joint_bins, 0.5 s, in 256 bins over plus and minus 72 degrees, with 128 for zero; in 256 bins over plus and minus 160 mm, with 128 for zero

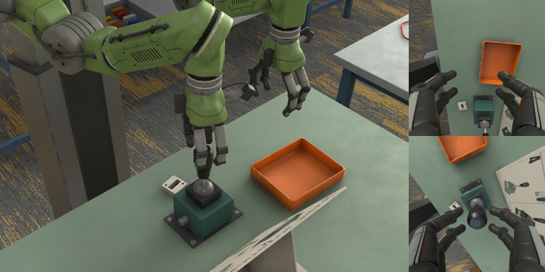R joints -4 -23 77 63 109 160 153, 460 -172 193, 0 0 -100, 77 -64 0, 46, tips 18 -32 146, 18 30 146, -18 30 146, -18 -30 146. L joints -18 -6 58 67 104 165 -73, 486 70 182, 0 0 -100, 97 -26 0, 75, tips 18 45 147, 18 -45 147, -18 -45 147, -18 45 147. Torso joints 826. Base. Camera 854 -740 827, -43 62 -65, 82 57 0

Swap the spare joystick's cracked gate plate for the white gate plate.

128 128 127 129 128 128 128 61 128 136 128 128 119 128 128 119 128 128 137 128 128 128 128 128 128 128 128 152 128 128 128 128 128 128 128 128 128 128 128 128 128 128 128 128
